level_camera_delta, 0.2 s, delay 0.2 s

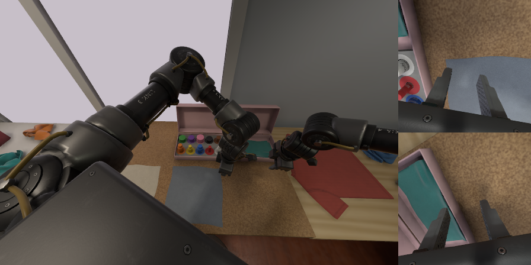R 336 541 319, 3 96 27, -19 27 -94, 46. L 116 550 289, 2 99 11, -33 11 -94, 38. Base. Head 30 47. Camera 1461, 0 73 68, 100 0 0

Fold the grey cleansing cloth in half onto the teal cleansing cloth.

R457516420487517504500 L473512474494512502504 B500500500 E500501
